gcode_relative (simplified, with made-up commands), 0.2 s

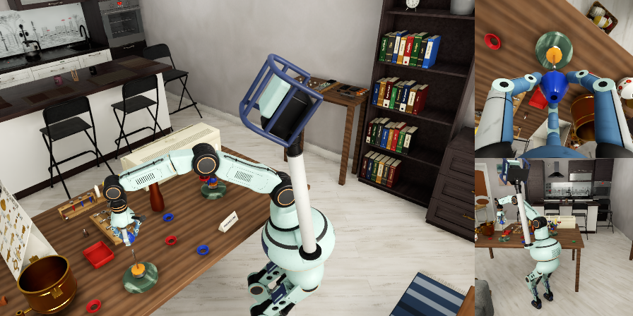R 613 113 249, 1 0 -100, 75 66 0, 43, tips 0 -30 146, 27 15 146, -25 13 146. Base. Camera 191 1180 1230, -3 -85 -52, -100 7 -6

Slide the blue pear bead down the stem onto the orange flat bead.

G91 G1 X5.5 Y-2.9 Z-0.3 A-0.2 B-0.2 C-0.3 S28.3
